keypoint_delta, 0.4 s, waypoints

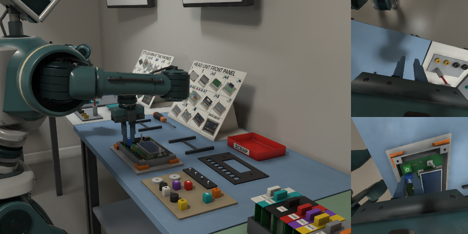R -170 451 1294, 0 100 0, 89 0 46, 17. L -384 377 1599, 0 100 -1, -47 0 88, 23. Base. Camera 507, 0 27 96, 100 0 0

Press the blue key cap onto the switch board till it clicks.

R501516500516501507485501492 L499500499502500502502500502 B500500500
